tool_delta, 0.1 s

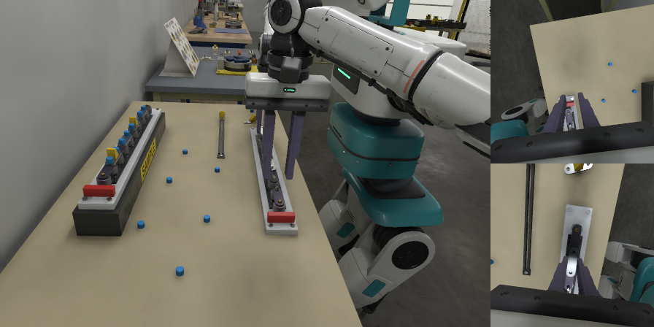R 82 412 1033, 0 100 0, 100 0 4, 21. L 73 292 538, 0 100 0, -100 0 -5, 29. Base. Camera 479, 2 46 89, 100 -5 0

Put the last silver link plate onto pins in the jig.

R500500505500500500488 L500500500 B500500500
